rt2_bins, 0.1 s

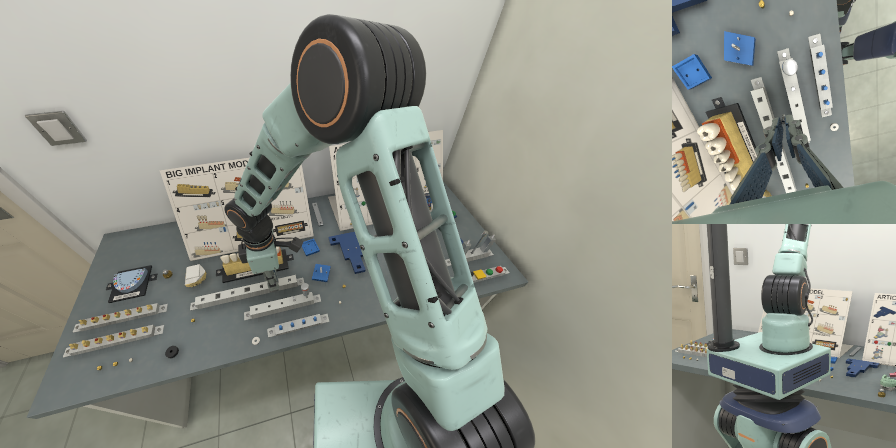R 370 294 99, -1 1 -100, -97 -23 0, 7. Base. Camera -1 133 742, 67 -2 -74, -3 -100 0

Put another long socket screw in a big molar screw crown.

0 144 135 133 128 128 128 254 128 128 128
